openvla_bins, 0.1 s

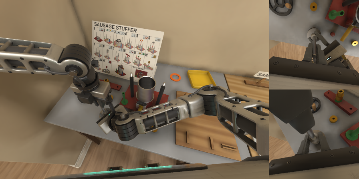R -137 110 500, -54 -3 84, 69 -58 43, 27. L -137 55 423, 0 59 81, 97 20 -15, 12. Base. Head -4 54. Camera 529, 0 -59 -81

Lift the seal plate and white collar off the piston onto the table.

128 128 128 128 128 128 0 128 128 128 128 128 128 72 128 128 128 128 128
